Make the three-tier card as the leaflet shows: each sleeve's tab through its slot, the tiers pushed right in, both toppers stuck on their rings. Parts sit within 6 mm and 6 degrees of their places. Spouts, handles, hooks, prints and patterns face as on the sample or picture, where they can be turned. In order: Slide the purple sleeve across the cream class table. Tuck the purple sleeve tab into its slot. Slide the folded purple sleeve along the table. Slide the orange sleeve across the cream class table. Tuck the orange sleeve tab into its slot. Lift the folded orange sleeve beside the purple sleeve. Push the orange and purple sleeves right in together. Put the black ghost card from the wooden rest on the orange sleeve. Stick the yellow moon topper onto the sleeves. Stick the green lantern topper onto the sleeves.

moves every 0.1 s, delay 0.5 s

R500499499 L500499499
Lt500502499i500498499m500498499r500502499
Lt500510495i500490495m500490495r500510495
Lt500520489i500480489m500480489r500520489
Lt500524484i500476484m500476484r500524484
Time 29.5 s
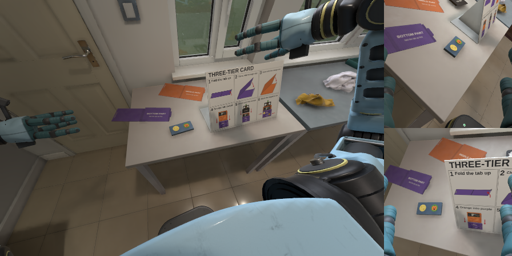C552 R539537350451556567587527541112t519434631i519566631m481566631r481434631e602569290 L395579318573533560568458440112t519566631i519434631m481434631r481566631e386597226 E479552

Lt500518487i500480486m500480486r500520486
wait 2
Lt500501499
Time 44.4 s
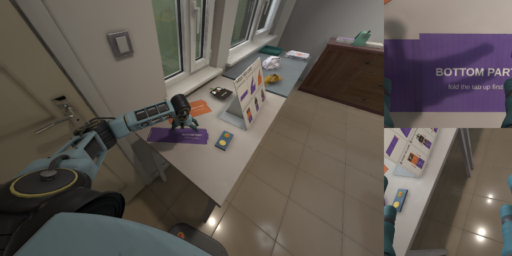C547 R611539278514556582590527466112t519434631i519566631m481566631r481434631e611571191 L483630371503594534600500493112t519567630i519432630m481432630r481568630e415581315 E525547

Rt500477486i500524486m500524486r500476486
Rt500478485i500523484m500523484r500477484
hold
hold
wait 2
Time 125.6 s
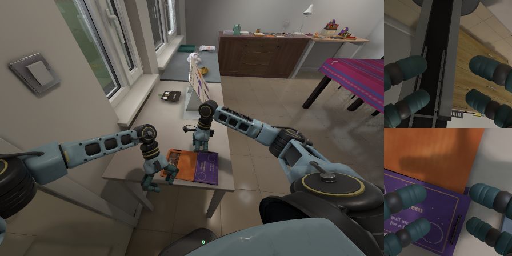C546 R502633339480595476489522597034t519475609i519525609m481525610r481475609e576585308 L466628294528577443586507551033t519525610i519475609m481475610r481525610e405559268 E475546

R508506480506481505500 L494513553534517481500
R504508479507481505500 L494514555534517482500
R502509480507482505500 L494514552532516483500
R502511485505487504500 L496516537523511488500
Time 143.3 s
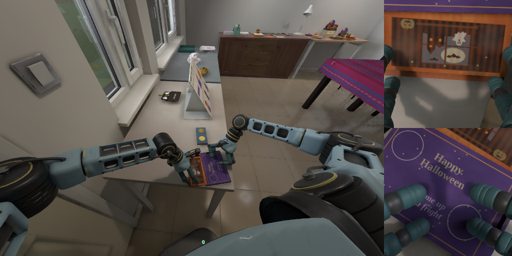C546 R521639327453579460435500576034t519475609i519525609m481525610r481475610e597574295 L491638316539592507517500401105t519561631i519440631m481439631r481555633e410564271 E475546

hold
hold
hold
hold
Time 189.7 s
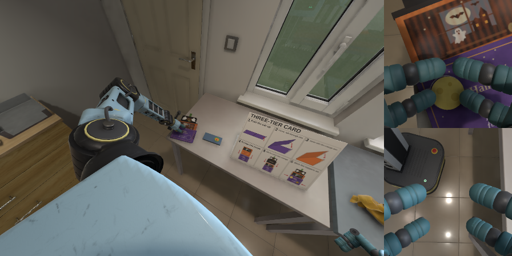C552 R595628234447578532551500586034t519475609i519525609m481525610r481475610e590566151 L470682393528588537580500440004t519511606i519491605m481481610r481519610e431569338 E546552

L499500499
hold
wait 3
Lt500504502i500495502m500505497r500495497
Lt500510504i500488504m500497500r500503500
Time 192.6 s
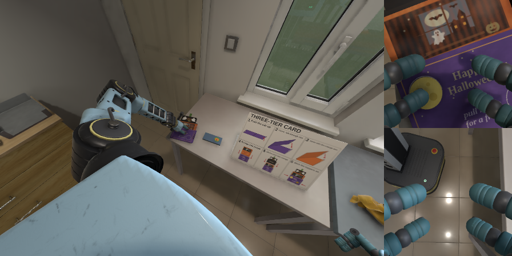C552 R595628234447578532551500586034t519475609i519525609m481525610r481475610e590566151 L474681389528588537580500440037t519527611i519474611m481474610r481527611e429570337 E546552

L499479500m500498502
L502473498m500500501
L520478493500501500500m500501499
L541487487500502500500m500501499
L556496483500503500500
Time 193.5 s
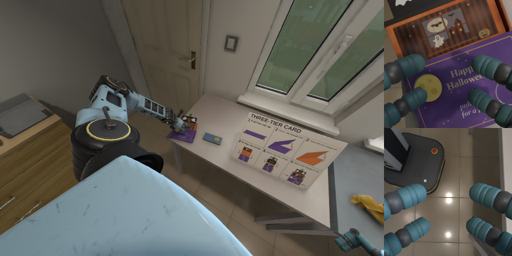C552 R595628234447578532551500586034t519475609i519525609m481525610r481475610e590566150 L478673388528588537579500439037t519527611i519473611m481473612r481527611e426566336 E546552

L564498480500503499500
L564499480500503500500
L564500480500503500500
L564500480500503500500
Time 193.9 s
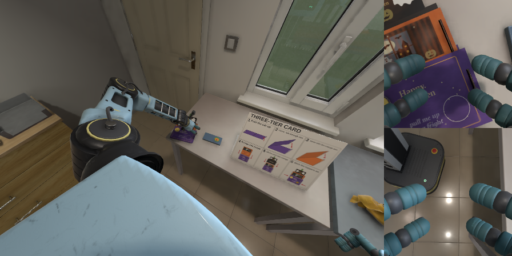C552 R595628234446578532551500586034t519475609i519525609m481525610r481475610e590566150 L498673382529589536577500437037t519527611i519473611m481473611r481527611e435570339 E546552

L561499481500503500500
L543499486
L523498492
L507499497501501499500
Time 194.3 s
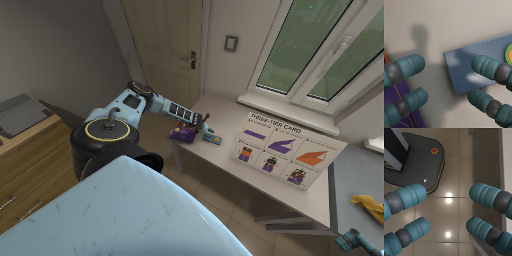C552 R594628234447578532551500586034t519475609i519525609m481525610r481475610e590566150 L519673376531589535575500434037t519527611i519473611m481473611r481527611e449575340 E546552

hold
hold
hold
L498509501500501500500e508502499
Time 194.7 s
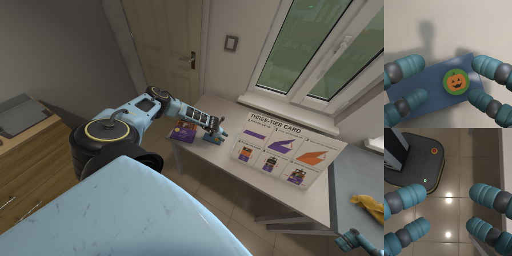C552 R594628234446578532551500586034t519475609i519525609m481525610r481475610e589566150 L537673370531589534573500432037t519527611i519473611m481473611r481527611e460578339 E546552

L497519502500502500500
L497522502
L498519500
L498513500
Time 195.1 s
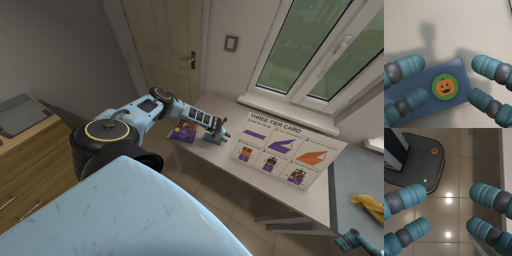C552 R594628234447578532551500586034t519475609i519525609m481525610r481475610e590566150 L539673370532588534573500431037t519527611i519473611m481473611r481527611e461578338 E546552

hold
L499503500
hold
hold
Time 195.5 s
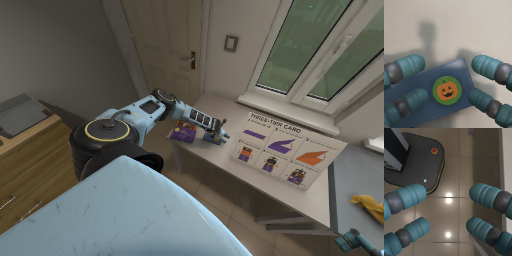C552 R594628234446578532551500586034t519475609i519525609m481525610r481475610e590566150 L538679371533588533572500430037t519527611i519473611m481473611r481527611e464581337 E546552

hold
hold
hold
hold
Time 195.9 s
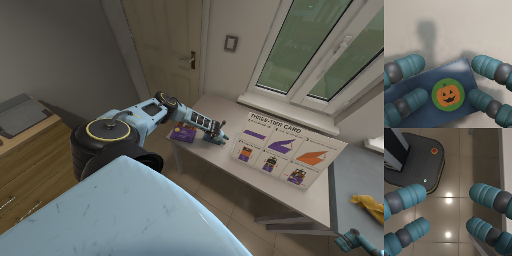C552 R594628234446578532551500586034t519475609i519525609m481525610r481475610e590566150 L538681371533588533571500430037t519527611i519473611m481473611r481527611e465582336 E546552

L498499499
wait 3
L499501500t500496498i500503498m500504498r500496498
Lt500490498i500509498m500510498r500490498
L499501500t500490498i500510498r500490498
Lt500494499i500506499m500506499r500494499
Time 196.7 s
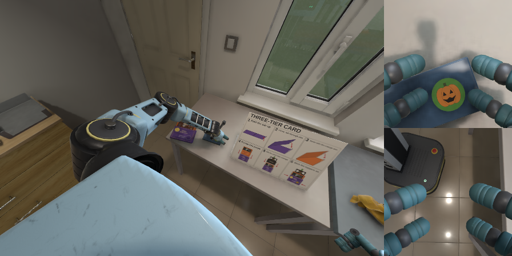C552 R594628234446578532551500586034t519475609i519525609m481525610r481475610e590566150 L538681371533588533571500430037t519527611i519473611m481473611r481527611e465582336 E546552

Lt500495500i500506499m500501499r500501499
Lt500499499i500502498m500503498r500497498
Lt500498498i500504497m500506497r500494497
Lt500497498i500505497m500508496r500491496
Lt500497498i500505497m500508496r500491496
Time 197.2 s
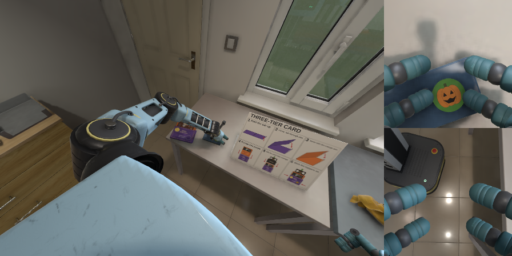C552 R594628234446578532551500586034t519475609i519525609m481525610r481475610e590566150 L538682371533588533571500430020t519518609i519481610m481480610r481520610e465582336 E546552

Lt500497499i500504498m500509496
Lt500498499i500503499m500509495r500490495
Li500502499m500510495r500489494
hold
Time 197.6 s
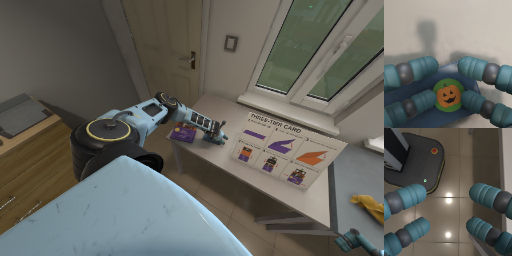C552 R594628234446578532551500586034t519475609i519525609m481525610r481475610e590566150 L538682371533588533571500430012t519514607i519486607m481482609r481520609e465582336 E546552

hold
L499498500
L499494500
L499484500
L499476499r500490494
L499478499m500510494
hold
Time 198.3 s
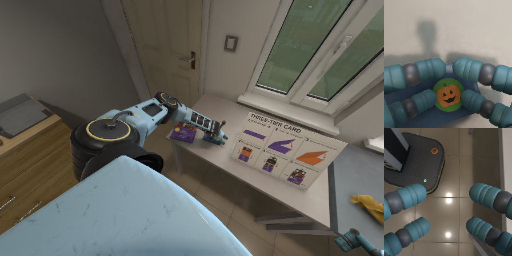C552 R594628234446578532551500586034t519475609i519525609m481525610r481475610e590566150 L538682371533588533571500430004t519511606i519491605m481482609r481519609e465582336 E546552

hold
hold
hold
L475499503500498500500
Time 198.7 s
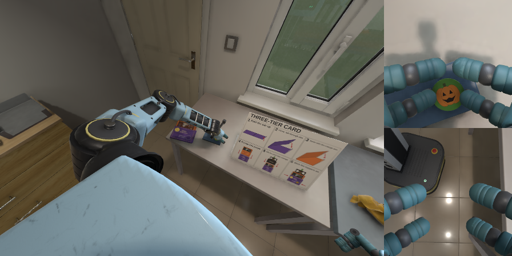C552 R594628234446578532551500586034t519475609i519525609m481525610r481475610e590566150 L538677371533588534571500430004t519511606i519491605m481481610r481519609e462579338 E546552

L452499505500496500500
L433499507500495500500
L427500507500495500500
L426500507500495500500
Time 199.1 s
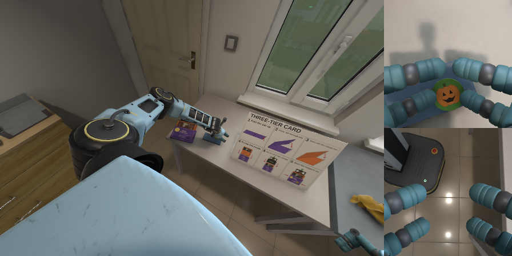C552 R594628234446578532551500586034t519475609i519525609m481525610r481475610e590566150 L538675371533588533571500430004t519511606i519491605m481481610r481519609e461578339 E546552

L426500508500495500500
L427500507499494500500
L431500507499495500500
L450499504500496500500
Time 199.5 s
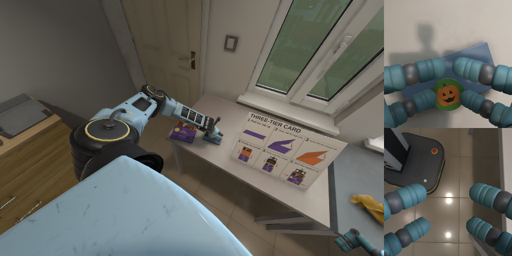C552 R594628234446578532551500586034t519475609i519525609m481525610r481475610e590566150 L523674373532588535574500433004t519511606i519491605m481481610r481519609e447575340 E546552

hold
hold
L498500500
hold
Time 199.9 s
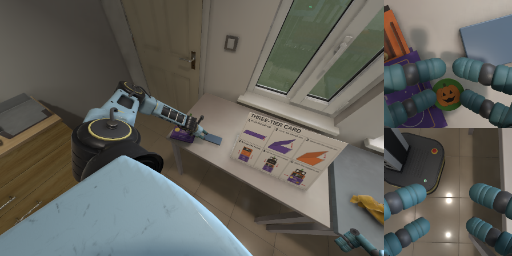C552 R595628234446578532551500586034t519475609i519525609m481525610r481475610e590566150 L499674375530588537578500438004t519511606i519491605m481481610r481519609e431570337 E546552

hold
hold
L500509498
L501518497
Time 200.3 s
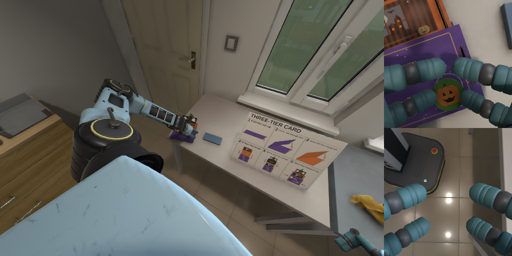C552 R595628234447578532551500586034t519475609i519525609m481525610r481475610e590566150 L490674376529588538580500440004t519511606i519491605m481481610r481519609e427569336 E546552

L501521497
L500518498
L500512499
L499508499r500491494e508504502
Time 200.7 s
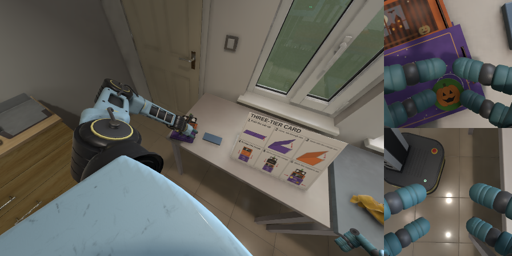C552 R595628234447578532551500586034t519475609i519525609m481525610r481475610e590566150 L490675376528588538580500440004t519511606i519491605m481481610r481519609e427569336 E546552

Lr500491494
Lr500490494
hold
hold
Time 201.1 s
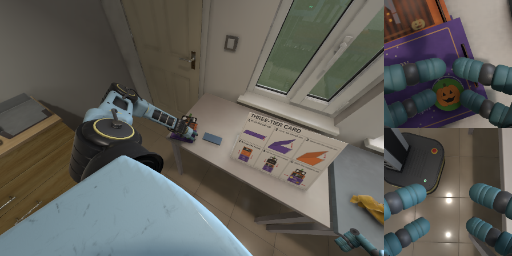C552 R595628234446578532551500586034t519475609i519525609m481525610r481475610e590566150 L490681376529588537580500440004t519511606i519491605m481481610r481519609e430573336 E546552

L499500500
hold
hold
hold
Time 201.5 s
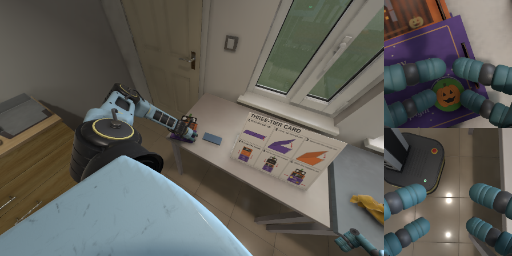C552 R595628234446578532551500586034t519475609i519525609m481525610r481475610e590566151 L490682376528588537580500440004t519511606i519491605m481482610r481519609e431573337 E546552

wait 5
Lt500502501i500498502m500508496r500492496
Lt500508503i500492504m500501499r500498499
Lt500514505i500485506m500494501r500505501
Lt500513504i500485505m500492502r500508502
Li500489503m500490502r500509502
L500499499m500494501
Lr500503501
Lm500497501
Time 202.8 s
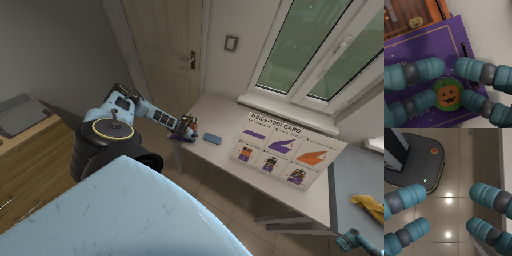C552 R595628234446578532551500586034t519475609i519525609m481525610r481475610e590566150 L490682376528588537580500440013t519516608i519487607m481481609r481519609e431573337 E546552

L500497500r500501500
L499494500
L496492502m500499500
L491492505r500500501
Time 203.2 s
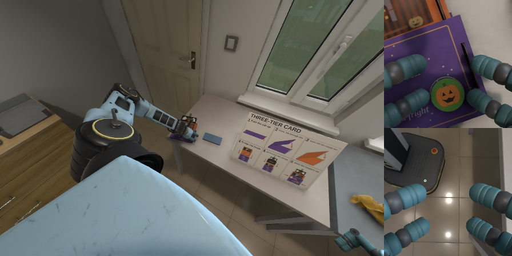C552 R595628234446578532551500586034t519475609i519525609m481525610r481475610e590566150 L490682376528588537580500440037t519526611i519474611m481473611r481527611e431573337 E546552

L488495508m500500499r500500501
L487498509m500501500r500499500
L489501507m500500501r500500499
L493504504m500500501
L497506501
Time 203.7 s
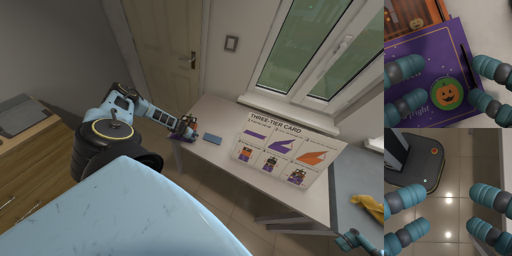C552 R595628234446578532551500586034t519475609i519525609m481525610r481475610e590566150 L489680376528588538580500440037t519526611i519473611m481473611r481527611e430571336 E546552

L499506500m500500499
hold
Lr500501501
hold
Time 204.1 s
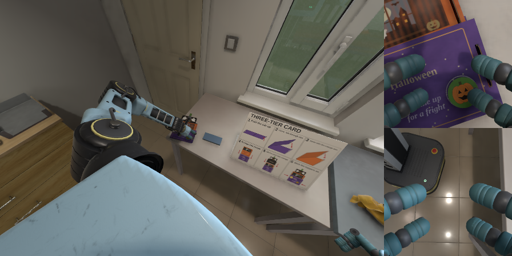C552 R595628234447578532551500586034t519475609i519525609m481525610r481475610e590566150 L486680379528588537580500440037t519526611i519473611m481473612r481527611e429571336 E546552

hold
L499496499r500502502
L499488499
L499479499
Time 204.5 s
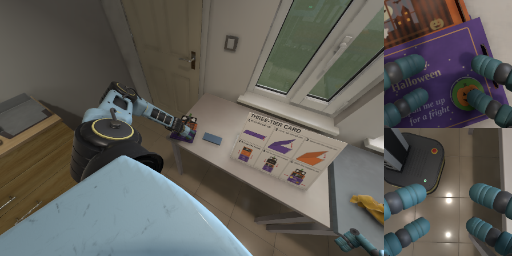C552 R595628234446578532551500586034t519475609i519525609m481525610r481475610e590566151 L486681380529588537580500440037t519527611i519473611m481473611r481526610e430572337 E546552

L497471502500500500500
L489469514r500499499
L480470528
L473472539
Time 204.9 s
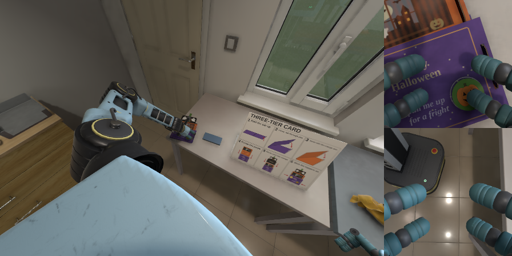C552 R595628234446578532551500586034t519475609i519525609m481525610r481475610e590566150 L485681379529588537580500440037t519526611i519473611m481473611r481527611e429571336 E546552

L469472544
L468472545
L470473542
L479480530
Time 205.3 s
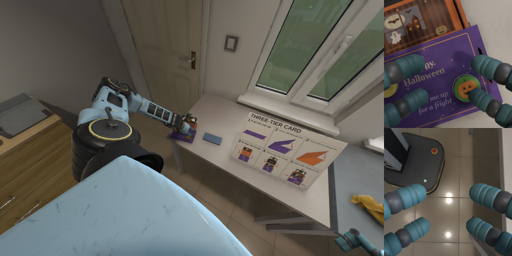C552 R595628234446578532551500586034t519475609i519525609m481525610r481475610e590566150 L484672382528588537580500440037t519527611i519473611m481473611r481527612e424565336 E546552

L489488516
hold
hold
hold
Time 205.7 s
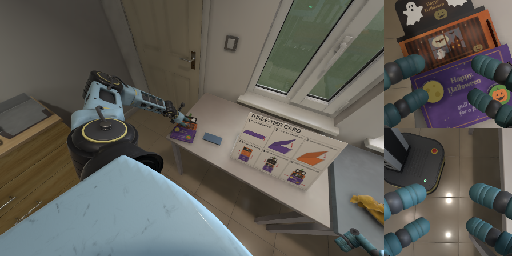C552 R595628234446578532551500586034t519475609i519525609m481525610r481475610e590566150 L474663396528589537580500440037t519527611i519473611m481473611r481527611e421561335 E546552

hold
hold
hold
hold
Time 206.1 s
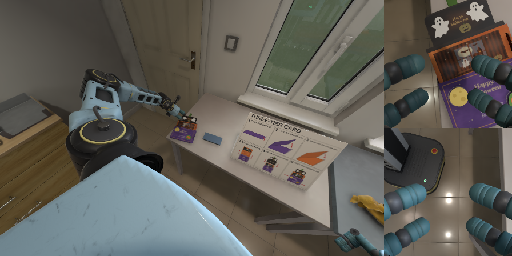C552 R595628234447578532551500586034t519475609i519525609m481525610r481475610e590566150 L470659402529588537580499440037t519527611i519473611m481473611r481527611e421560335 E546552

hold
hold
hold
hold
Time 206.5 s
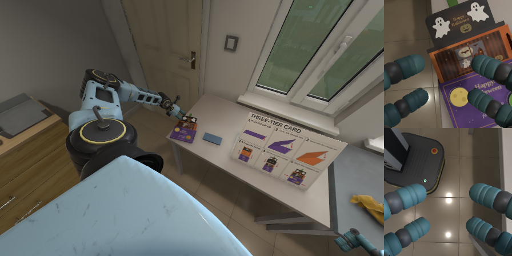C552 R595628234447578532551500586034t519475609i519525609m481525610r481475610e590566150 L470659402528588537580500440037t519527611i519473611m481473611r481527611e421560335 E546552

hold
hold
hold
hold
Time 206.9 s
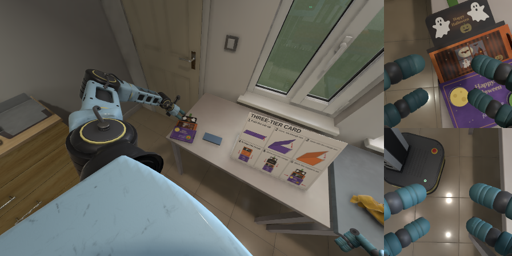C552 R595628234447578532551500586034t519475609i519525609m481525610r481475610e590566150 L470659402528588537580500440037t519527611i519473611m481473611r481527611e421560335 E546552

done
